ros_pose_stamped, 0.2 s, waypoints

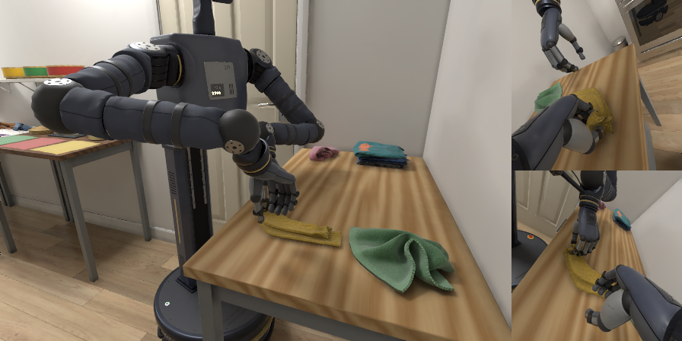R 489 -220 888, 0 0 -100, -9 100 0, 34, tips 15 22 124, 21 71 125, 4 72 125, -13 72 122, -28 74 109. L 370 -83 814, 6 -5 -100, -78 62 -8, 1, tips 17 -45 119, 21 -61 124, 4 -60 123, -12 -61 122, -28 -63 109. Base. Camera 839 -647 1172, -63 71 -32, 75 66 -2
right_pose: {position: {x: 0.4889, y: -0.2197, z: 0.8876}, orientation: {x: -0.044, y: 0.999, z: 0.001, w: 0.002}}
right_gripper: {position: 0.0342}
right_thumb: {thumb_x: 0.0151, thumb_y: 0.0223, thumb_z: 0.1242}
right_index: {index_x: 0.0207, index_y: 0.0715, index_z: 0.1253}
right_middle: {middle_x: 0.0043, middle_y: 0.0716, middle_z: 0.1253}
right_ring: {ring_x: -0.0128, ring_y: 0.0722, ring_z: 0.1217}
right_little: {little_x: -0.0278, little_y: 0.0740, little_z: 0.1092}
left_pose: {position: {x: 0.3701, y: -0.0833, z: 0.8143}, orientation: {x: -0.433, y: 0.900, z: -0.037, w: 0.015}}
left_gripper: {position: 0.0011}
left_thumb: {thumb_x: 0.0171, thumb_y: -0.0448, thumb_z: 0.1193}
left_index: {index_x: 0.0212, index_y: -0.0614, index_z: 0.1240}
left_middle: {middle_x: 0.0041, middle_y: -0.0605, middle_z: 0.1232}
left_ring: {ring_x: -0.0124, ring_y: -0.0612, ring_z: 0.1216}
left_little: {little_x: -0.0278, little_y: -0.0632, little_z: 0.1094}
base: {forward: 0.0000, left: 0.0000, turn_left: 0.000}

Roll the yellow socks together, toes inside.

right_pose: {position: {x: 0.4893, y: -0.2199, z: 0.8871}, orientation: {x: -0.044, y: 0.999, z: 0.001, w: 0.001}}
right_gripper: {position: 0.0346}
right_thumb: {thumb_x: 0.0152, thumb_y: 0.0219, thumb_z: 0.1243}
right_index: {index_x: 0.0206, index_y: 0.0714, index_z: 0.1253}
right_middle: {middle_x: 0.0043, middle_y: 0.0717, middle_z: 0.1254}
right_little: {little_x: -0.0277, little_y: 0.0742, little_z: 0.1092}
left_pose: {position: {x: 0.3719, y: -0.0847, z: 0.8112}, orientation: {x: -0.434, y: 0.900, z: -0.035, w: 0.015}}
left_gripper: {position: 0.0000}
left_thumb: {thumb_x: 0.0191, thumb_y: -0.0618, thumb_z: 0.1112}
left_index: {index_x: 0.0202, index_y: -0.0464, index_z: 0.1190}
left_middle: {middle_x: 0.0041, middle_y: -0.0545, middle_z: 0.1212}
left_ring: {ring_x: -0.0124, ring_y: -0.0582, ring_z: 0.1216}
left_little: {little_x: -0.0278, little_y: -0.0602, little_z: 0.1094}
